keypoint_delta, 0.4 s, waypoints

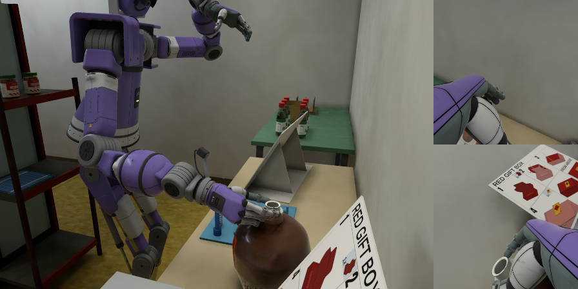R 116 359 658, 93 29 21, 22 0 -98, 26, tips 15 18 124, 15 75 126, 6 43 74, -10 40 66. L 57 -36 1190, 7 63 -78, -98 -11 -18, 96, tips 15 12 123, 21 -106 124, 4 -106 125, -13 -107 122. Base. Camera 572, 0 30 95, 100 1 0

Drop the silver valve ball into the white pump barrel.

R503468496495509502495508518t500508499i500492499m500500499r500500499 L500500500 B500500500
